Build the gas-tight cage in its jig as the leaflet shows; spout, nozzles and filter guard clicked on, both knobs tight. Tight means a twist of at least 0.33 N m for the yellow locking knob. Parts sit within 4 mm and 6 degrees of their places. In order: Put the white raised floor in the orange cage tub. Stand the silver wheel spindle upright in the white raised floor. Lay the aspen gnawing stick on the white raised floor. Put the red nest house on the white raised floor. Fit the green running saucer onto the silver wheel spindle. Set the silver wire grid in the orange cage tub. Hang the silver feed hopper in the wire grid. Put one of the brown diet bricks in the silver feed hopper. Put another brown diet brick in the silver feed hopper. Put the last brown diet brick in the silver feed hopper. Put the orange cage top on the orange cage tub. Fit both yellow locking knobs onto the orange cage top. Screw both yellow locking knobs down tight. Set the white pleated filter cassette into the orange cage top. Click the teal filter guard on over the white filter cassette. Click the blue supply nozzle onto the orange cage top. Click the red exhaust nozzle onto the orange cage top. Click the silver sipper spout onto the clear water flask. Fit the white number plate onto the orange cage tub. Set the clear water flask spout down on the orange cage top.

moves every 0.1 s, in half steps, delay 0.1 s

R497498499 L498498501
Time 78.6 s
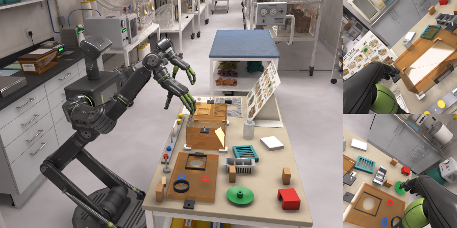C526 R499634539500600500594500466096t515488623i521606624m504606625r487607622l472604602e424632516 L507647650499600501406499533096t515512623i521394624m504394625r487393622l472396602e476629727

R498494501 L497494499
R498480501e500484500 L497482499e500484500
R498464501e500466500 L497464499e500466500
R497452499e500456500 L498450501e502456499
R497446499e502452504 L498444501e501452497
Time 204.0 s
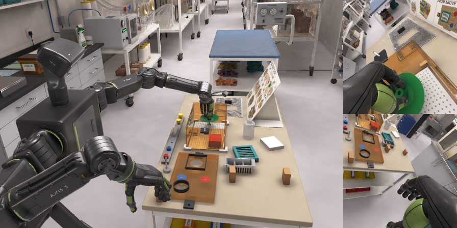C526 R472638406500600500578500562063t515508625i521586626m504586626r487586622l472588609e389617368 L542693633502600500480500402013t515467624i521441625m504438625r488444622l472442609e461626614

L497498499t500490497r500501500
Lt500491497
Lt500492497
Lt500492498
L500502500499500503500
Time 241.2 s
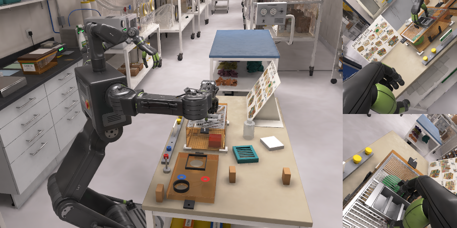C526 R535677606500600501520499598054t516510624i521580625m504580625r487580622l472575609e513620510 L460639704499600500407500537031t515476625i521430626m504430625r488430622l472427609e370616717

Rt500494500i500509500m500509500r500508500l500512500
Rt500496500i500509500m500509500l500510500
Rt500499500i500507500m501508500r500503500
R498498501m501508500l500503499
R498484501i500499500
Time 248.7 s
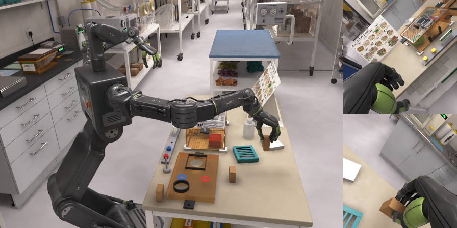C526 R589670538501600500600499495019t515530624i521564625m504564625r487562622l473562609e502619493 L460639704499600500407499537031t515476625i521430626m504430625r488430622l472427609e370616717

R432450607501486502500e509478516
R430452608501484502500e515478524
R431456610501484502500e518476531
R431460610501484502500e522474540
R431466610500484500500e526476548
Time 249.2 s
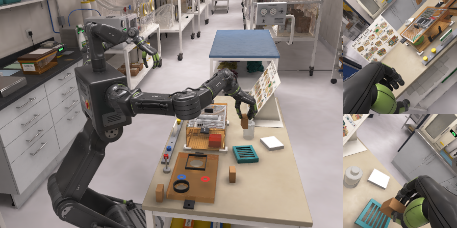C526 R569657570500600500599500510019t515530624i521564625m504564625r487562622l473562609e506612500 L460639704499600500407499537031t515476625i521430626m504430625r488430622l472427609e370616717

R434474604500484500500t499515495i500492498r501496499e525474550
R449492577501488502500
R467506548501494502500
R483508521
hold
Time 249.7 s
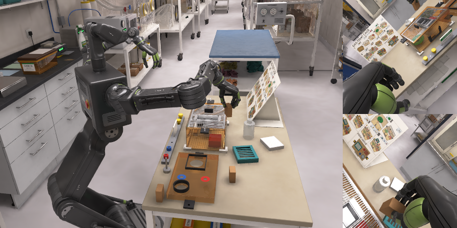C526 R558655588500600500598500519019t515530624i522564625m504564625r488562622l473562609e510608509 L460639704499600500407500537031t515476625i521430626m504430625r488430622l472427609e370616717

hold
hold
R499498498500498500500
hold
B500501497
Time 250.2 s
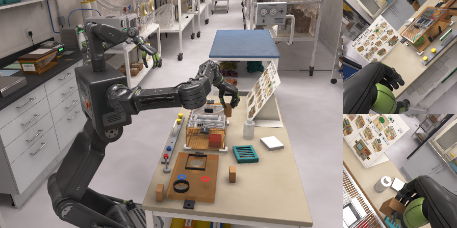C526 R558655588500600500598500519019t515530624i522564625m504564625r488562622l473562609e511608509 L460639704499600500407500537031t515476625i521430626m504430625r488430622l472427609e370616717

B499503489
B499507476
B498511464
B498514453
B498517443
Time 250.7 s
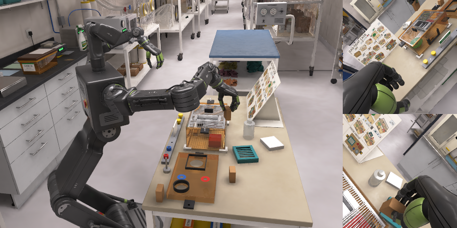C526 R556656578500600500599500511019t515530624i522564625m504564625r488562622l473562609e504608505 L468639702499600500411499545031t515476625i521430626m504430625r488430622l472427609e376616721

B497519435
B497521429
B497522425
B497523423
B497523424
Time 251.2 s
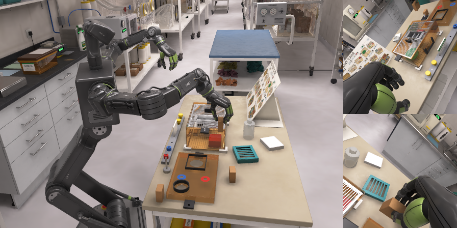C526 R541655547500600500598500483019t515530624i522564625m504564625r488562622l473562609e467608491 L491639690499600500427499569031t515476625i521430626m504430625r488430622l472427609e411616735

B497522425
B498520430
B498519436
B498516445
B498513455
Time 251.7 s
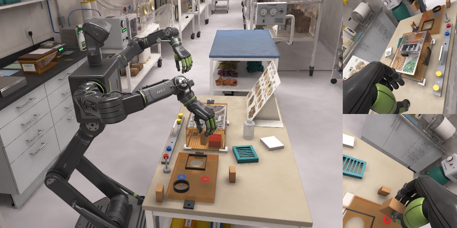C526 R521655524500600500591500458019t515530624i522564625m504564625r488562622l473562609e436608487 L509639675499600500447499585031t515476625i521430626m504430625r488430622l472427609e443616738

B498510466
B498507478
B499503490
hold
Rt500514496i499493498r500495498
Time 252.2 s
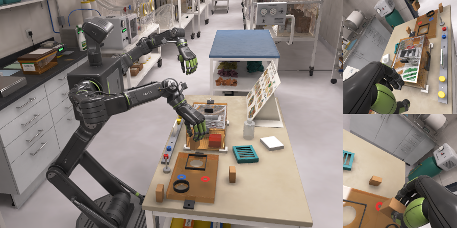C526 R513655518500600500588500452019t515530624i522564625m504564625r488562622l473562609e426608488 L513639670499600500453500588031t515476625i521430626m504430625r488430622l472427609e451616738

hold
hold
hold
R498488516500498500500
R503480536500496500500
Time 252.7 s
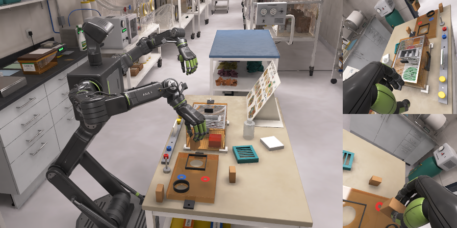C526 R514655518500600500588500452019t515530624i521564625m504563625r487562622l473562609e426608488 L513639670499600500453499588031t515476625i521430626m504430625r488430622l472427609e451616738

R509476568500492500500
R512478595500488500500
R515480612500486500500e560472546
R515482618500486500500e563470553
R515484618502486499500e564476559
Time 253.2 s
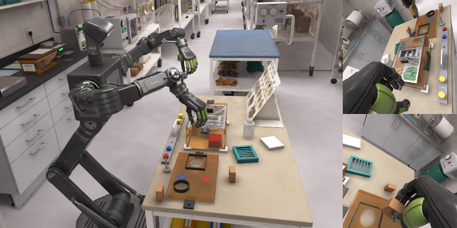C526 R517650541500600500592500461019t515530624i521564625m504563625r487562621l473562609e437604495 L513639670499600500453499588031t515476625i521430626m504430625r488430622l472427609e451616738

R513490617502488499500e563482562
R513494617502486499500e561486569
R515496616502486499500e559488574
R515500616500486500500e557494578
R515504616500486500500e554498581
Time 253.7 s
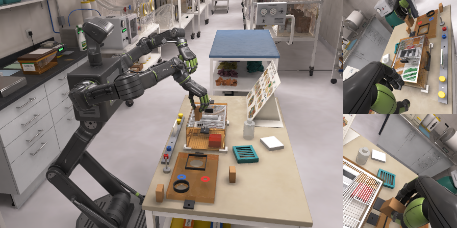C526 R522649573499600500596501473019t515530624i521564625m504563625r487562621l473562609e454598513 L513639670499600500453499588031t515476625i521430626m504430625r488430622l472427609e451616738

R514514614502486499500e548504584
R513520612502486499500e545512585
R511534603502488499500e539520583
R509546590502490499500e533526573
R506548557502492499500e522526549
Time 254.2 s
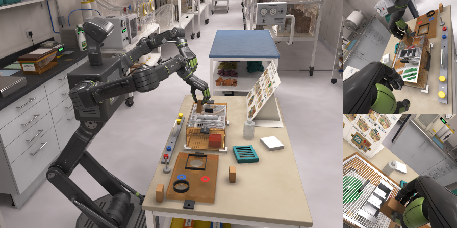C526 R526656603499600501599501485019t515530624i521564625m504563625r487561621l473562609e467600535 L513639670499600500453500588031t515476625i521430626m504430625r488430622l472427609e451616738

R502540523t498514496i500492498r500498499
R499522503
hold
hold
hold
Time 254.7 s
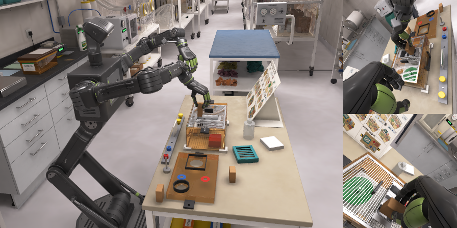C526 R527663609499600501599501487019t514530624i521564625m504564625r487561621l473562609e470605542 L513639670499600500453499588031t515476625i521430626m504430625r488430622l472427609e452616737

hold
hold
R498498495
hold
Rt501514496m500496498
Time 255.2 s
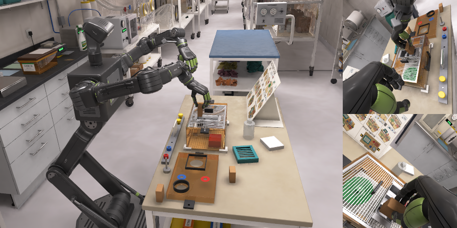C526 R527663609499600501599501487019t514530624i521564625m504564625r487561621l473562609e470605541 L513639670499600500453500588031t515476625i521430626m504430625r488430622l472427609e451616738

hold
hold
R497500497505500496500
R496504495510500493500
R496512495
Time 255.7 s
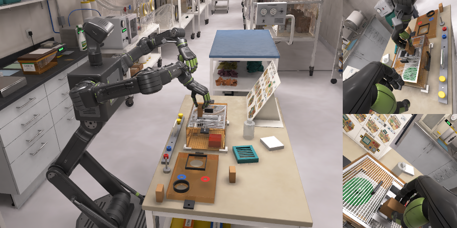C526 R527663609501600503599500487019t514529624i521564626m504563625r487561621l473562609e470605540 L513639670499600500453500588031t515476625i521430626m504430625r488430622l472427609e451616738

R497518497
R496522500
R494522501
R495524498
R497528497
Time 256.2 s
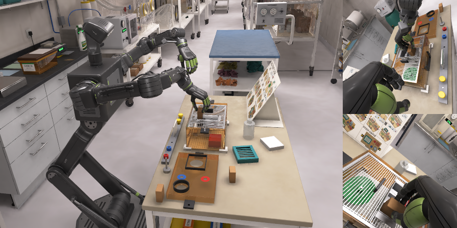C526 R527669609502600506599499487019t514529624i521564626m504563625r487561621l473562609e470608538 L513639670499600500453500588031t515476625i521430626m504430625r488430622l472427609e451616738

R497528497
R497524499
R497512499
R497502499
hold
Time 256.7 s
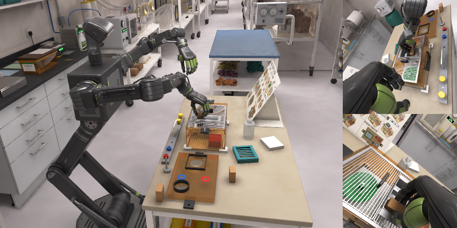C526 R527675608502600506599499487019t514530624i521564626m504563624r487561621l473562609e471612539 L513639670499600500453500588031t515476625i521430626m504430625r488430622l472427609e451616738

hold
Rt500507498i500496499m500498499r500499500
Rt499500500i500499500m500499500r500500501
Rt500498500i500502500m500502500r500502500l500502500
Rt500496500i500504500m500504500r500504500l500505500
Rt500494500i500508500m500508500r501506499l500510500
Rt501494500r500509500l500510500
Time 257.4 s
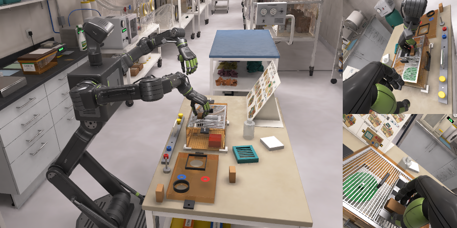C526 R527675608502600506599499487025t514526624i521567626m504566625r487564621l473565609e471612539 L513639670499600500453500588031t515476625i521430626m504430625r488430622l472427609e451616738

Rt501496500i500504500
hold
Rr500502500
hold
R497490499
R497476499t500501500
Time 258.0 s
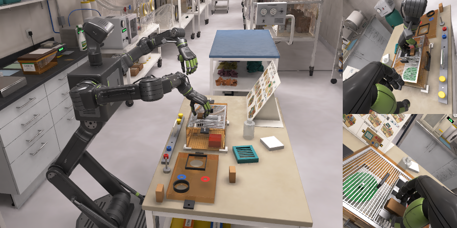C526 R527675608502600506599499487036t515521624i521572626m504572625r487572621l473574609e471612539 L513639670499600500453500588031t515476625i521430626m504430625r488430622l472427609e451616738

R495460494e494474496
R492450486499496498500e490468487
R484452463499486498500t500488500i500512499m500512500r500512500l500513500e480474456
R468468429499474498500t500486500i500513499m500513500r500513500l500511501e464484413
R455484400499464498500t500488500i500511500
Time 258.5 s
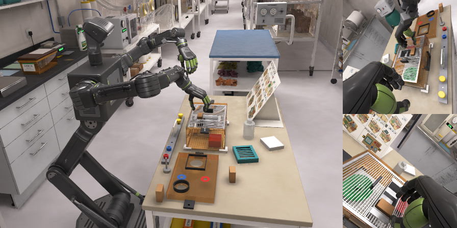C526 R524665603503600505600498494046t515517624i521578625m504578625r487578621l473580609e468606534 L513639670499600500453500588031t515476625i521430626m504430625r488430622l472427609e451616738

R449494385497460499500l500503500
R449500385498458501500l500503500
R452506392498460501500e412516395
R455508404500464500500
R459508413499466498500l500501500
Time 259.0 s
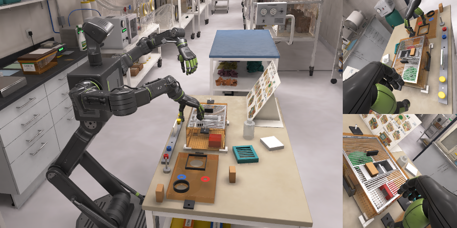C526 R511665574502600504595497531062t515508624i521585626m504585625r487585621l472588610e448609502 L513639670499600500453500588031t515476625i521430626m504430625r488430622l472427609e451616738

R463510418498470501500l500499500
R465510421498472501500
R467510427498472501500
R468510429497474499500l500500499
R469510431497474499500l500500499e443518475
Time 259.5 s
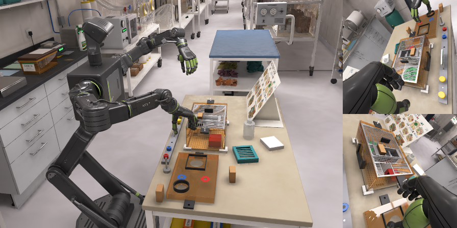C526 R501668551502600503582497557062t515508624i521585626m504585625r487585621l473583611e424616485 L513639670499600500453500588031t515476625i521430626m504430625r488430622l472427609e451616738

R469510431498474501500l499505498e445514479
R469512431498474501500l499506498e451516484
R468514429500472500500e452516486
R467514425500472500500
R466514423497472499500l500500499
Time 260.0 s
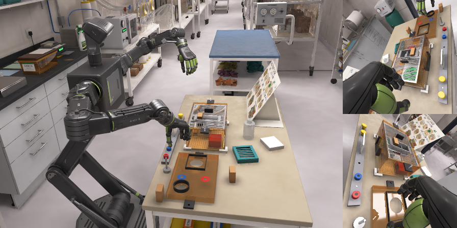C526 R493671532501600503566497575062t515508624i521585626m504585625r487585621l474584611e410621481 L513639670499600500453500588031t515476625i521430626m504430625r488430622l472427609e451616738

R462518420497470499500
R463520416498468501500
R461522412498466501500l498506498
R459526409498464501500
R457532403497464499500
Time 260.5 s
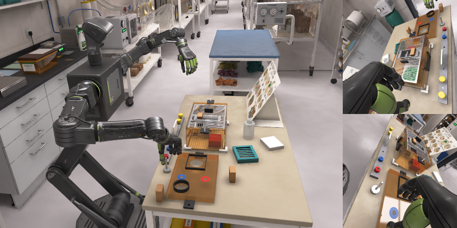C526 R484677512501600502543498590062t515508624i521585626m504585625r487585621l474582611e403624480 L513639670499600500453500588031t515476625i521430626m504430625r488430622l472427609e451616738

R457540403497464499500
R462542420498468501500
R475538450498478501500l500500499
R489526476496490502500
R495510494e506496499
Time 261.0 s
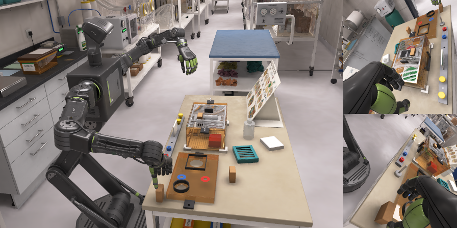C526 R475687492501600502518498598062t515508624i521585626m504585625r487585621l474582611e402627480 L513639670499600500453499588031t515476625i521430626m504430625r488430622l472427609e451616738

Rl499507498e502494499
hold
hold
hold
Rl500500499
hold
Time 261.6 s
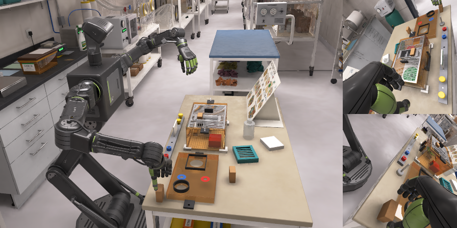C526 R475688491500600501518499598062t515508624i521585626m504585625r487585621l474584610e403626480 L513639670499600500453499588031t515476625i521430626m504430625r488430622l472427609e451616738

R499498503
Rl498506498
R499498503
hold
hold
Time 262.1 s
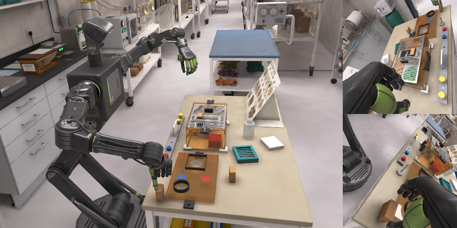C526 R475688491500600501518499598062t515508624i521585626m504585625r487585621l474583611e403626480 L513639670499600500453499588031t515476625i521430626m504430625r488430622l472427609e451616738

R499520503500498500500l500500499
R499538503
R499540503
R498530501l499507498
R498516501
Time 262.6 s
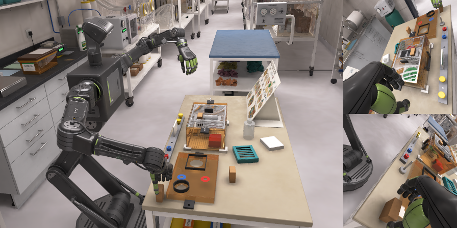C526 R475695492500600501517499598062t515508624i521585626m504585625r487585621l474580611e405628480 L513639670499600500453499588031t515476625i521430626m504430625r488430622l472427609e451616738

R498504501
hold
Rt500506500i500495500m500494500r500494500l499501499
Rt500512500i500489500m500488500r500488500l499495499
Rt500512500i500489500m500488500r500488500
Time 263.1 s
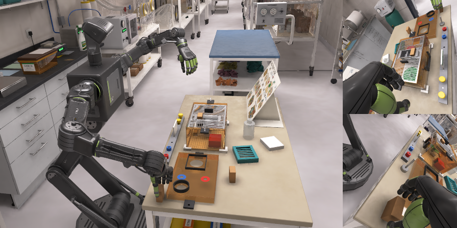C526 R475697492500600501517499598057t515511624i521583626m504582625r487583621l474583611e405629480 L513639670499600500453499588031t515476625i521430626m504430625r488430622l472427609e451616738

Rt500502500i500499500m500500501r500495500l499495498
Rt500507499i500498499m500501500r500498500l499496499
Rt501513498i499495499m500499499
Rt501516497i499492499m500496499
hold
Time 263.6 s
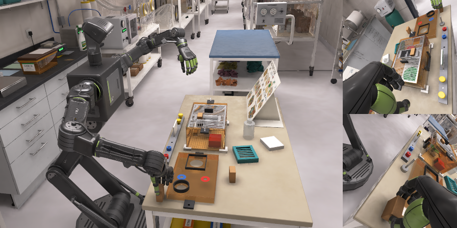C526 R475697492500600501517499598042t515520624i521577625m504577625r487574621l472576609e405629480 L513639670499600500453499588031t515476625i521430626m504430625r488430622l472427609e451616738

Rt501515497i500489498m500493499r500497500l500497500
Ri500488498m500492498
Rl500497500
hold
hold
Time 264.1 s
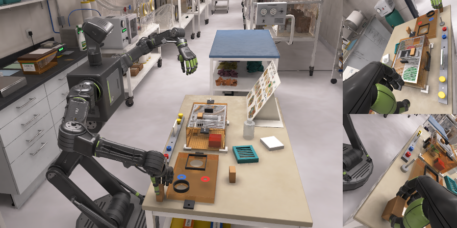C526 R475697492500600501517499598040t515521624i521575625m504576625r487571621l472572609e405629480 L513639670499600500453499588031t515476625i521430626m504430625r488430622l472427609e451616738

R498478501
R499452503
R504420520
R512398541
R520400570e507474501 Le498500501
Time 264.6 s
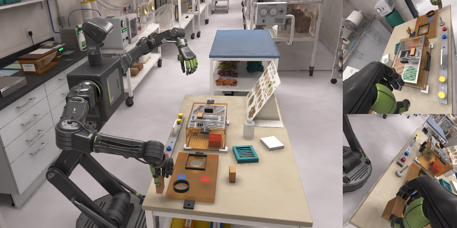C526 R476685494500600501517499598040t515521624i521575625m504575625r487571621l472572609e403627480 L513639670499600500453499588031t515476625i521430626m504430625r488430622l472427609e451616738

R530418596e521474504
R535442613e536478506
R535466613t500515497i500491499m500495500r500499500
R527490591
R516506561
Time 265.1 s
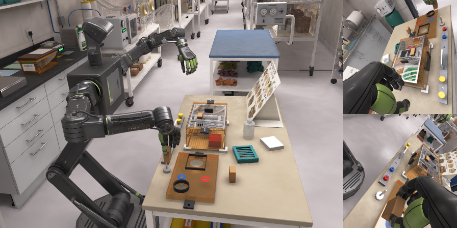C526 R485669522500600500517500599040t515521624i521575625m504576626r487570621l472572609e412621482 L513639670499600500453499588031t515476625i521430626m504430625r488430622l472427609e451616738

R506508528
R499502507
hold
hold
hold
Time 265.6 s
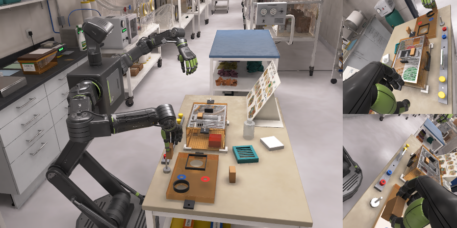C526 R486670526500600501517499598040t515521624i521575625m504576626r487570621l472572609e414621482 L513639670499600500453499588031t515476625i521430626m504430625r488430622l472427609e451616738

hold
B502504500
B508514500
B517527501
Ri500490498m500494498 B523538501
B526544502
